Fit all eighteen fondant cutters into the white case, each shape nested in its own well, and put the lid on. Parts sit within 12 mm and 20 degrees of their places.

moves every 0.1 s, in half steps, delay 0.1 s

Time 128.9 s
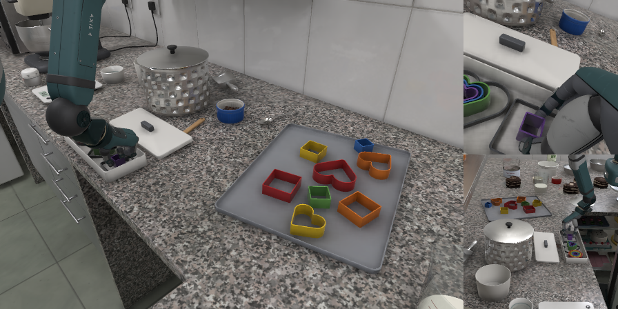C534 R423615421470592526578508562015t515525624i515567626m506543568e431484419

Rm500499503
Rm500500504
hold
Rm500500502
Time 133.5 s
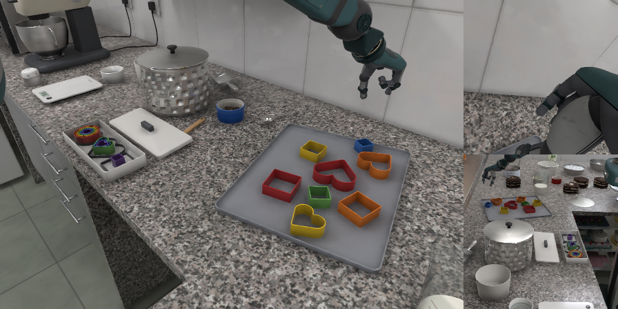C534 R582578431505596528599491512029t515517624i515577626m506544574e478496376

hold
hold
R500508500e500506500
R500520500e500520500
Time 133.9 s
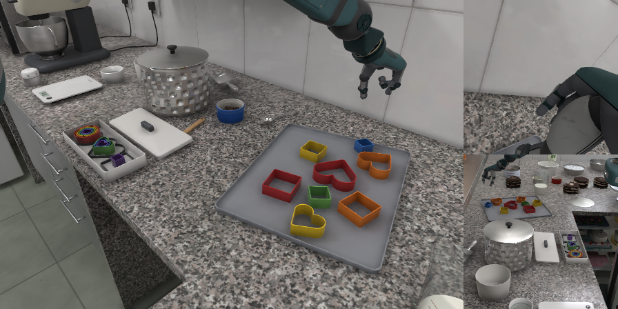C534 R582578431505596528599491512029t515517624i515577626m506544574e478496376

R500536500e499534498
R500546500e500544500
R500556500e500556500
R500558500e500560500
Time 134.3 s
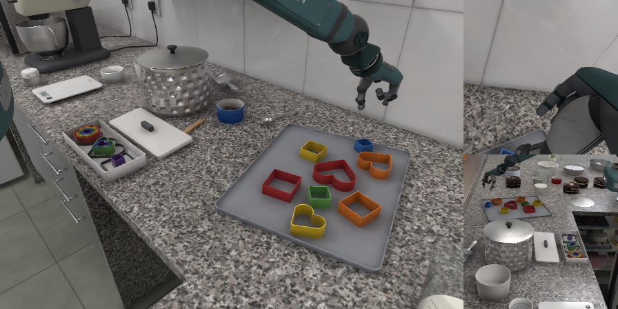C534 R582587431505596528599491512029t515517624i515577626m506544574e478503375

R500554500e500554500
R500550500e500548500
R500544500e500544500
R500544500e500544500
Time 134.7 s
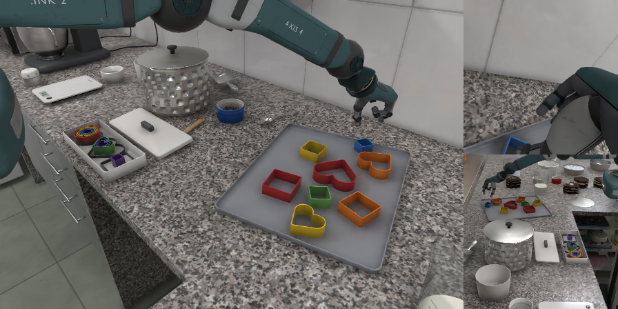C534 R582598431505596528599491512029t515517624i515577626m506544574e478515376

R500544500e500544500
R500542500e500540500
R500530500e500528500
R500514500
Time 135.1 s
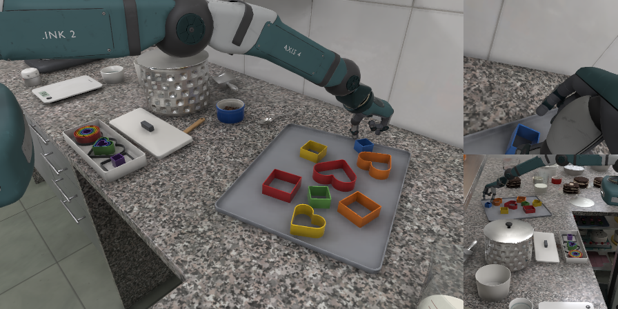C534 R582607431505596528599491512029t515517624i515577626m506544574e478524376

hold
hold
hold
hold
R499514498
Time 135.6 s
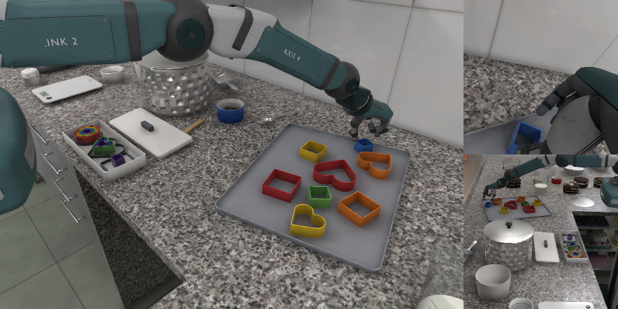C534 R582608431505596528599491512029t515517624i515577626m506544574e478526376

R499526498t500502500i500499500
R500530500t500506499i500495499m500500499
R500524500t500501500i500499500m500499500
R500514500t500504500i500496500m500500499
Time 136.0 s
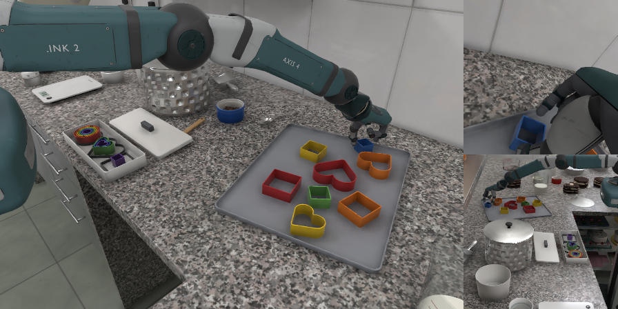C534 R582612431505596528599491512026t515519624i515575625m506544574e478530375

R500506500t500499500i499500500m500500501
hold
Rt500504500i500495500
Rt500504500i500495500
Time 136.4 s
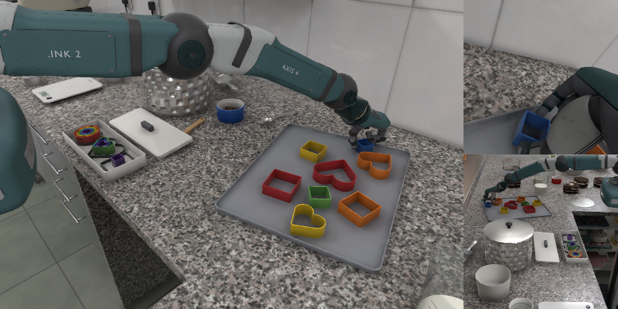C534 R582614431505596528599491512023t515520624i515574625m506544574e477533375

Ri500495500
Rt499500500
Rt500503499i501496499m500500499
Rm500500497
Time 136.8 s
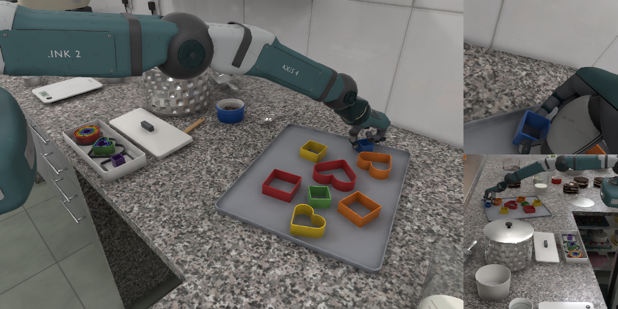C534 R582614431505596528599491512019t515523624i515570625m506544574e477533375

Rt500504500
Rm500500497
Rm500500497
Rm500500497
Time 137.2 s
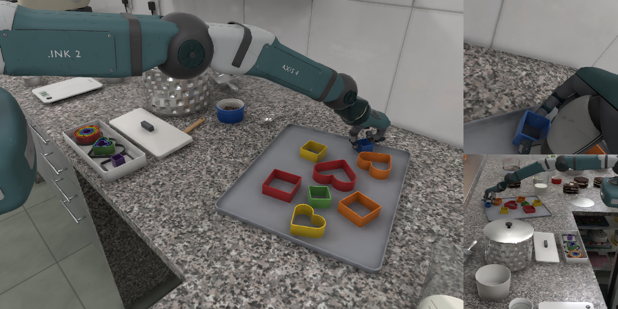C534 R582614431505596528599491512018t515523624i516569625m507544571e477533375

hold
R500500500503502501500
R499502498513514500500
R499506494527526501500
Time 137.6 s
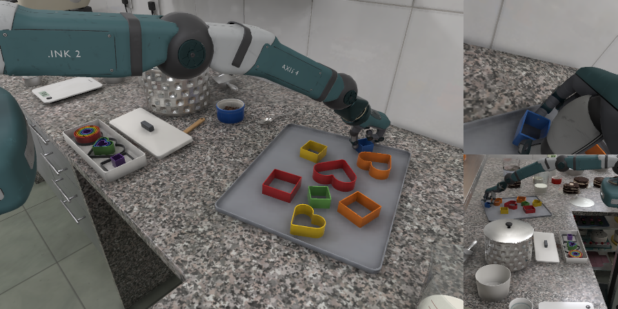C534 R582614431505596528599491511018t515523624i516569625m507544569e477532375

R497506493533530500500
R497506493536530497500
R498506495538528496500
R498506495533522496500t502503499i500496500
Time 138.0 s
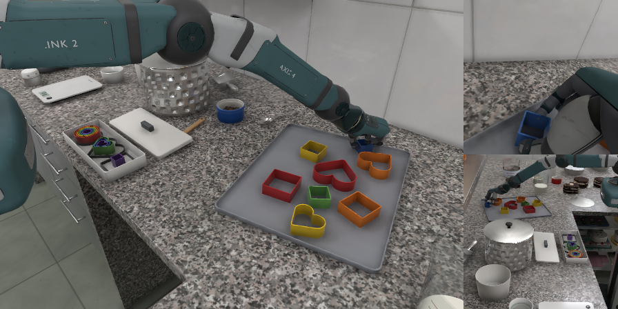C534 R582614431513587548599491490018t515524624i516569625m507544568e478526375

R499502498508504499500
R501498502484488503500
R502498504482488504500
R501498502492494501500
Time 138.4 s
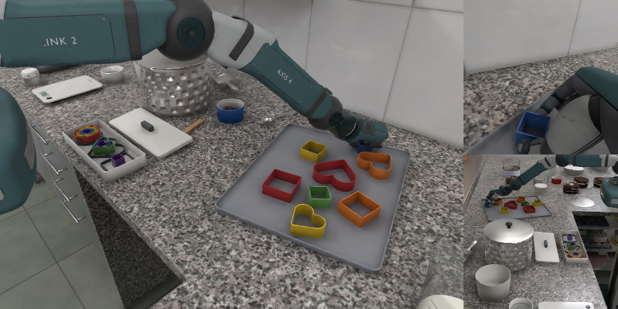C534 R582615431516583553598491484018t517523624i515569626m507544568e478525375

R500500500
Rt499504499
hold
R500492500
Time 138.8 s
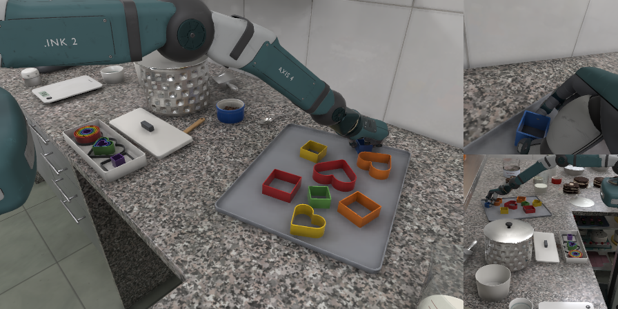C534 R582615431515585551599491486018t517523624i515569626m507544568e478526375

R500478500e500480500
R502462499e500464500
R500450500e500452500
R499446498e500446500
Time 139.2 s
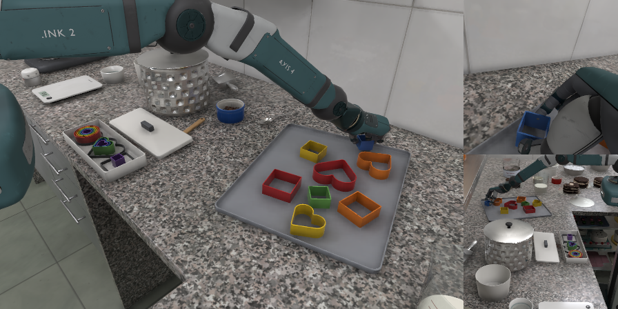C534 R582610431515585551599491486018t516524624i515569626m507544568e478521375

R500448500e500448500
R500456500e500456500
R500464500e500464500
R500468500e500466500
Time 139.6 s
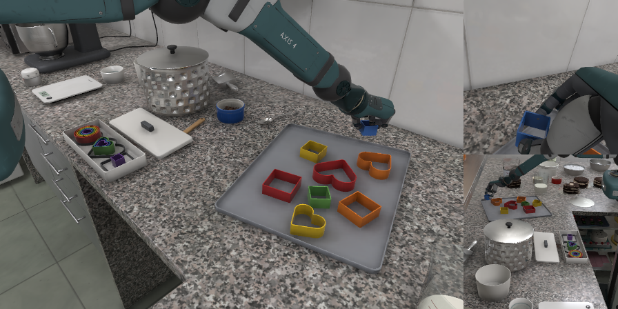C534 R582599431515585551599491486018t516524624i515569626m507544568e478511375

R500468500e500468500
R500466500e500466500
R500466500e500466500
R500466500e500466500
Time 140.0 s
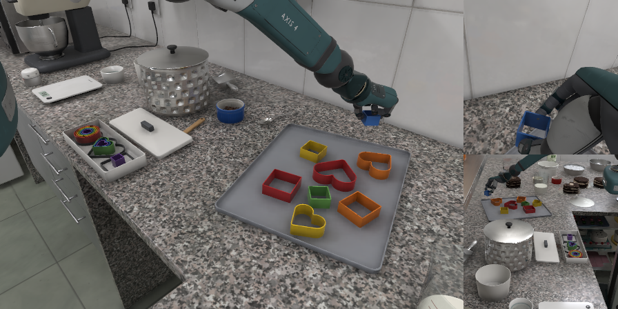C534 R582592431515585551599491486018t516524624i515569626m507544568e478504375

R500468500e500468500
R500472500e502472499
R500484500e502484499
hold
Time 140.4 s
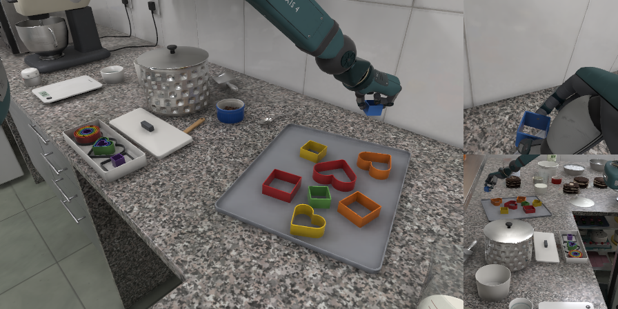C534 R582586431515585551599491486018t516524624i515569626m507544568e478497375

hold
hold
hold
R481504498
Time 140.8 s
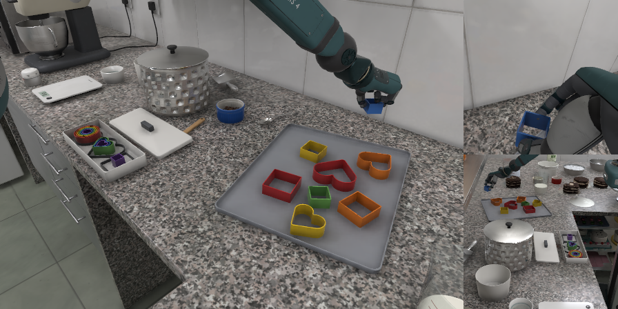C534 R582585431515585551599491486018t516524624i515569626m507544568e478496375

R461510496500498500500
R437512496500496500500
R419512495498494501500
R404512493498494501500
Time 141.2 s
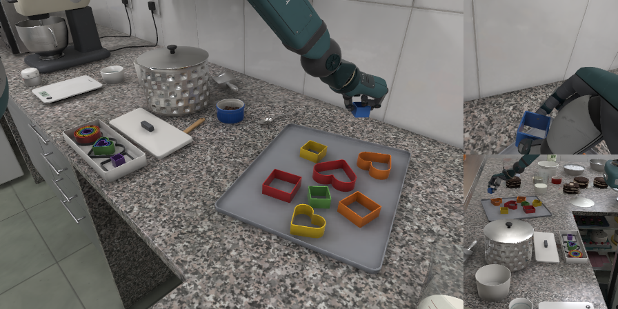C534 R572587430514585551599491488018t516524624i515569626m507544568e477489376

R396512494500494500500
R393512496501494502500
R391512497501492502500
R393514496499492503500
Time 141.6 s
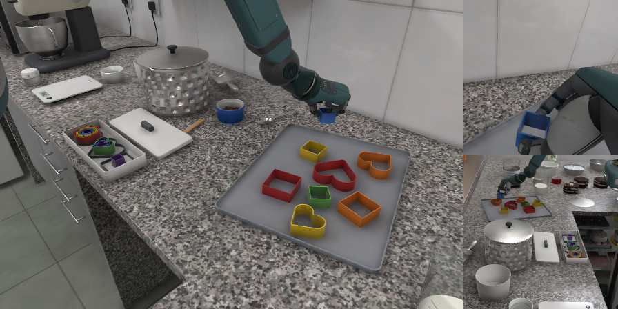C534 R550590428512585551599491492018t516524624i515569626m507544568e474476378

R393514496499492503500
R393514496500490500500
R392512499500490500500
R392514499501490502500
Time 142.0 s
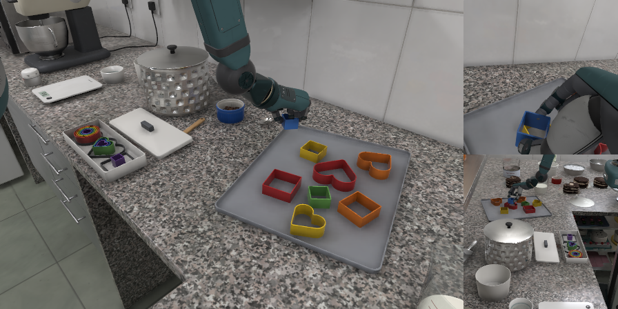C534 R528592427509585552600491499018t516524624i515569626m507544568e470470381

R394512498501490502500
R393514496500488500500
R393514496500488500500
R391514497501486502500
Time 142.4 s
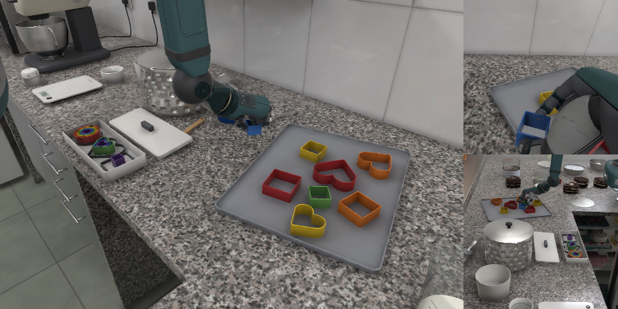C534 R505595425505585552599490506018t516524624i515569626m507544568e466467386

R392512499499486503500
R394512498500484500500
R393514496500484500500
R393514496501482502500
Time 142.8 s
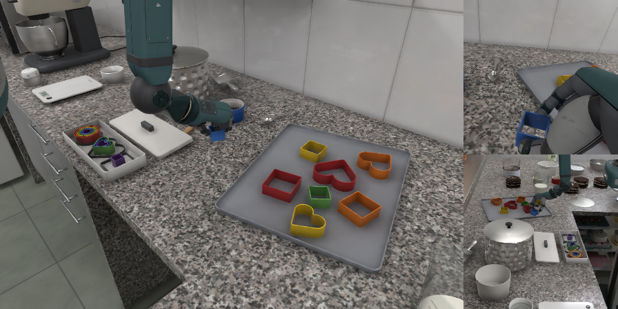C534 R483598424499585552598491517018t516524624i515569626m507544568e461469392

R394512498501482502500
R394512498501480502500
R393512496500478500500
R393512496500476500500
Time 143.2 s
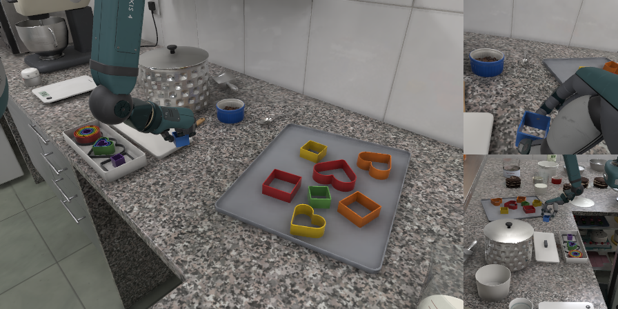C534 R460600423492585551595491530018t516524624i515569626m507544568e455474401

R394508498501476502500
R394504498501474502500
R397504496501474502500
R411508499500476500500
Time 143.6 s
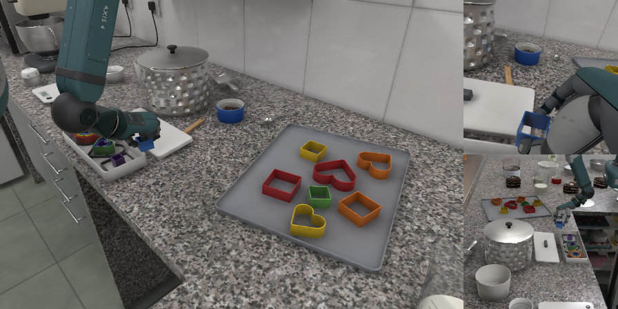C534 R438602422483585549588491547018t516524624i515569626m507544568e444480411

R427512498500478500500
R445518499501484502500
R462522500501490502500
R480516500
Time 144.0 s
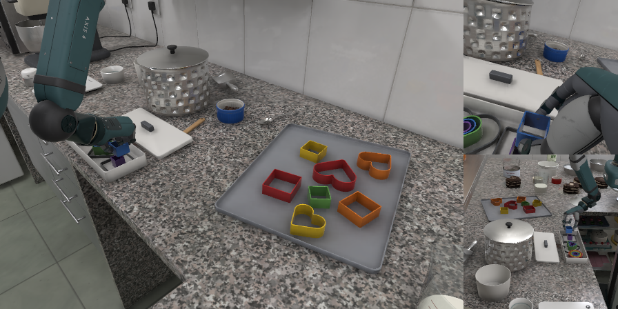C534 R424605421476585546581492558018t516524624i515569626m507544568e433486418

R494506501500498500500
hold
hold
R496502500502498499500
R493506499504498498500t501503500i500496499
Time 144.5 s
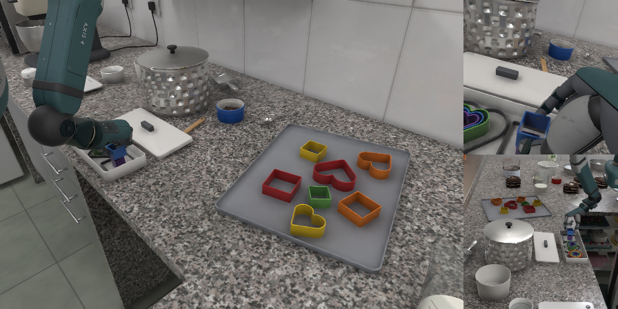C534 R423606421475585546580491560018t516524624i515569626m507544568e431489419

R495504498504498498500
R498502501
R500510500
R500518500
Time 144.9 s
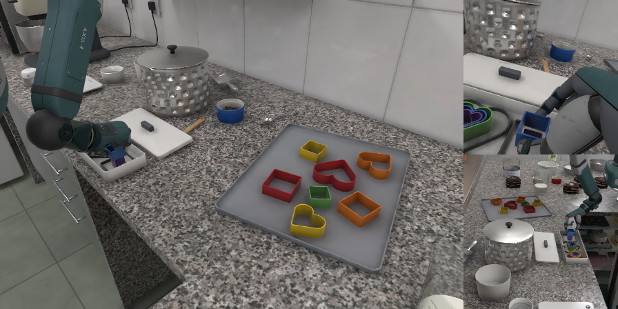C534 R422607421475585547579489560018t516523624i515568625m507544568e430491419

R502524499502504504500
R501526497503508507500
R501526497503506507500
R502522499
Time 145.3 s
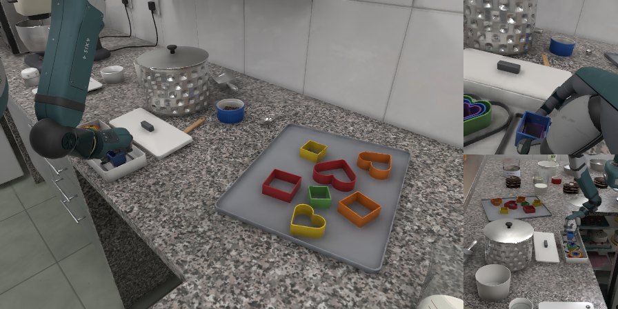C534 R422612421474583549581491558018t516523624i515568625m507544568e431497420

R503514501
hold
hold
Rt499504499
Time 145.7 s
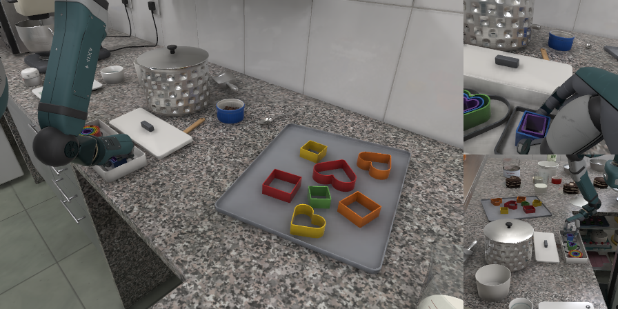C534 R422615421474583550582492557018t516523624i515568625m507544568e431500419

Rt499503500i500498500
Rt500501500i500499500
Rt500499500i500501500
Rt500497500i500503500
Rt500496500i500504500
R500500500500500500500
Rt500499500i500503500m500500503
Rt499500500m500500504
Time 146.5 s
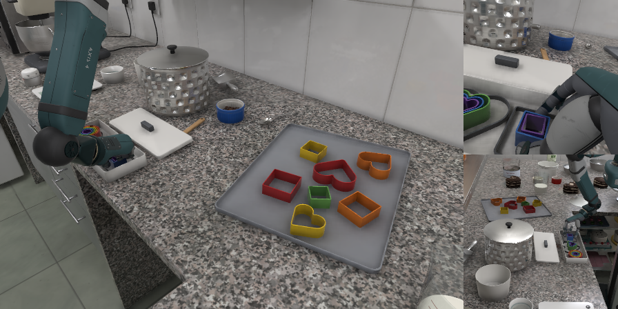C534 R422615421474583550582492557024t516519624i515573626m507544568e431500419

R500494500t499499500i500502500m500500504
R500470500m500500503
R505446498500502500500i500501500
R526446490497508499500
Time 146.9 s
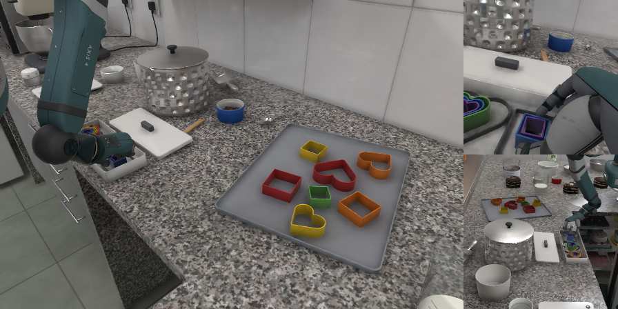C534 R422612421474583550582492557026t515519624i515575626m507543573e431498419

R553462482494516496500t500495500i500505500
R579478475492522497500t500494500i500506500
R594488470491526495500
R601496465491528495500
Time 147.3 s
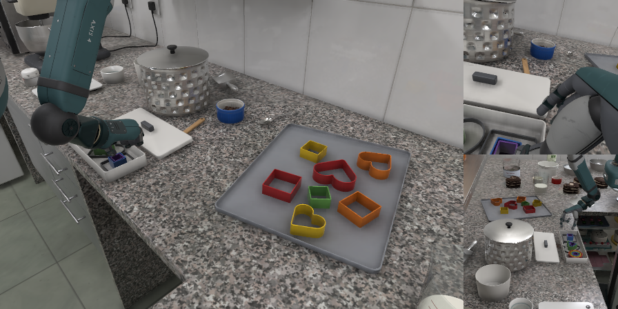C534 R432604418480585549587492549031t515515625i515579626m507543574e440486414

R602498464489528496500
R605498465490526498500
R605498465490524498500
R605498465490522498500
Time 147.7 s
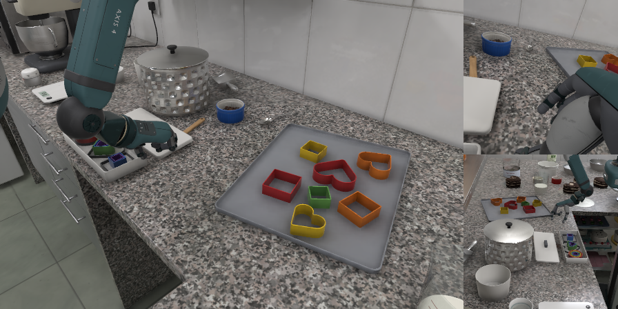C534 R454603411491588546595493531035t515513624i515581626m507543574e457480402

R604498464488520499500
R605498465488518499500
R607498465491518500500
R606500463491516500500
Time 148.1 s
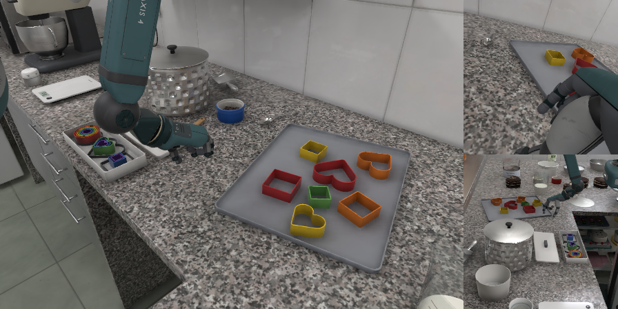C534 R476603404499592540598494517035t515513624i515581626m507543574e467472388

R606498463489514500500
R606498463490512502500
R607498465490512502500
R606500463490510502500
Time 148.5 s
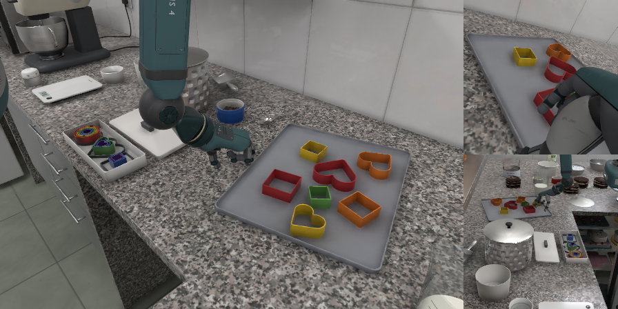C534 R498603397502594534600496507035t515513624i515581626m507543574e472468376

R606498463490508502500
R606498463490506502500
R604500464492506501500
R599504466492506501500
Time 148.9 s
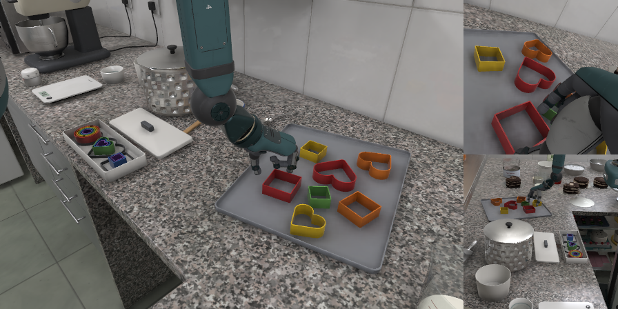C534 R520603390502596527600498501035t515513624i515581626m507543574e476467367

R589510468492504501500
R568518476494502501500
R546526481496500500500
R524518489
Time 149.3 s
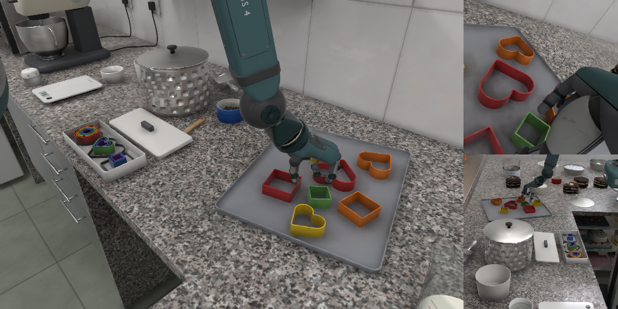C534 R538606384500598522600500498035t515513624i515581626m507543574e479473361

hold
R501500497500500500500
hold
hold
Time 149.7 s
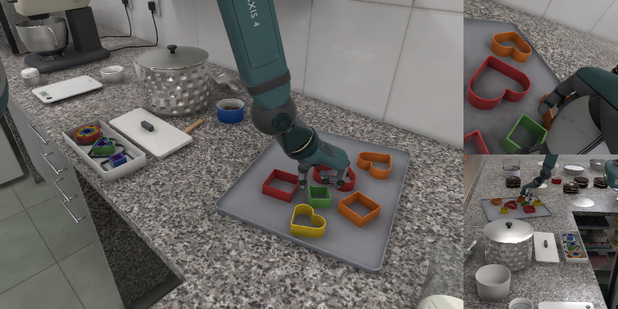C534 R541608383500598521600500498035t515513624i515581626m507543574e480476360

R500510500
R502520499t500502500
R502526499t500506500i500496500m500500499
R502524499t500503500i500497500m500500501
